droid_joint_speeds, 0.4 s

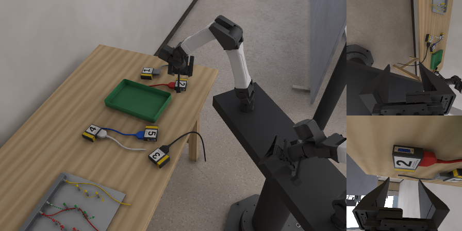R joints -50 19 113 32 130 67, 240 -638 64, -36 -58 -73, 84 -54 1, 75. L joints 78 -28 145 25 114 -67, 218 70 156, 51 -47 -72, 49 -53 69, 75. Camera 724 499 1096, -24 -64 -73, -92 39 -4

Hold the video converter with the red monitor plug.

[-0.02, 0.09, -0.06, 0.00, 0.03, -0.01, 0.00, 0.04, 0.00, 0.00, 0.01, 0.05, -0.03, 0.00]
